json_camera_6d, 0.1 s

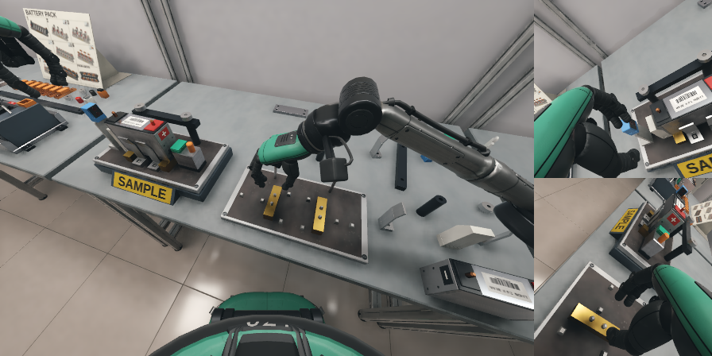R 16 11 400, -1 61 79, -96 -23 16, 36, tips 15 21 125, 24 72 125, 6 73 125, -10 40 66, -22 39 60. L -436 -183 348, 0 62 79, -17 77 -61, 36, tips 15 -21 124, 24 -72 125, 7 -72 126, -10 -40 66, -22 -39 59. Base. Head 0 45. Camera 436, 0 -62 -79
{"right": {"position": [0.016, 0.011, 0.400], "rotation": [-0.278, 0.759, -0.589, -0.961, -0.226, 0.162], "gripper": 0.036, "thumb": [0.015, 0.021, 0.125], "index": [0.024, 0.072, 0.125], "middle": [0.006, 0.073, 0.125], "ring": [-0.010, 0.040, 0.066], "little": [-0.022, 0.039, 0.060]}, "left": {"position": [-0.436, -0.183, 0.348], "rotation": [0.985, 0.139, -0.105, -0.174, 0.774, -0.609], "gripper": 0.036, "thumb": [0.015, -0.021, 0.124], "index": [0.024, -0.072, 0.125], "middle": [0.007, -0.072, 0.126], "ring": [-0.010, -0.040, 0.066], "little": [-0.022, -0.039, 0.059]}, "base": [0.000, 0.000, 0.000], "head": [0.001, 0.780]}

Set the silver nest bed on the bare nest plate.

{"right": {"position": [0.015, 0.010, 0.401], "rotation": [-0.278, 0.758, -0.590, -0.961, -0.225, 0.163], "gripper": 0.036, "thumb": [0.015, 0.020, 0.125], "index": [0.024, 0.073, 0.125], "middle": [0.006, 0.073, 0.125], "ring": [-0.010, 0.040, 0.066], "little": [-0.021, 0.039, 0.059]}, "left": {"position": [-0.437, -0.184, 0.349], "rotation": [0.985, 0.138, -0.106, -0.174, 0.773, -0.610], "gripper": 0.037, "thumb": [0.016, -0.021, 0.124], "index": [0.024, -0.072, 0.125], "middle": [0.007, -0.073, 0.126], "ring": [-0.010, -0.040, 0.066], "little": [-0.021, -0.039, 0.059]}, "base": [0.013, 0.009, 0.000], "head": [0.002, 0.780]}
